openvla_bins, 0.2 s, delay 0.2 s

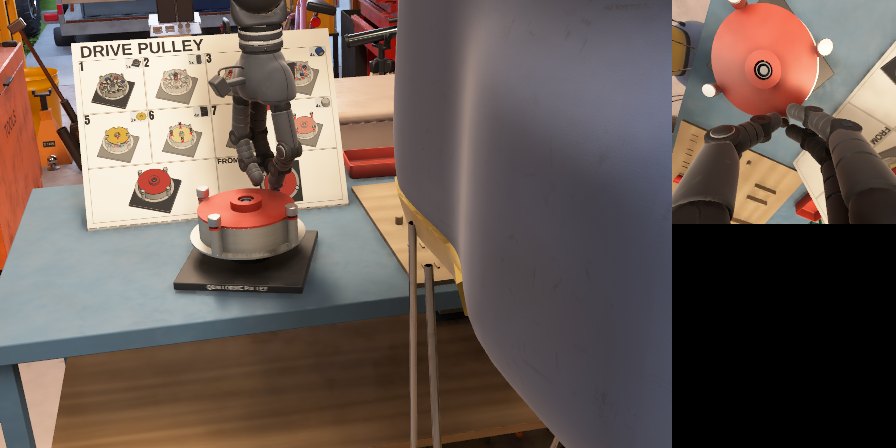R -96 -77 1168, 3 91 42, -63 -31 71, 4, tips 0 -14 177, 15 13 178, -15 13 178. Camera 534, -2 -91 -42

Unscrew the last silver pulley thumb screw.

128 129 128 128 126 127 2 128 128 128 128 125 128 128 124 128
